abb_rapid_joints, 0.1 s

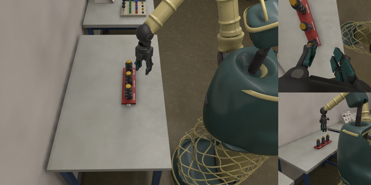R joints 166 17 23 125 -27 -51 154, 552 -132 275, 0 0 -100, -90 44 0, 50. Torso joints 613. Base. Camera 509 769 1153, 5 -64 -77, -100 -8 1
MoveAbsJ [165.7,17.2,23.3,124.6,-27.3,-51.4,153.9], vmax, fine, tool0;
g_MoveTo 50.3;
Set_torso [613.2];
Set_base [0.0,0.0,0.0];

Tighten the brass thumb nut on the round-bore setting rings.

Stop;
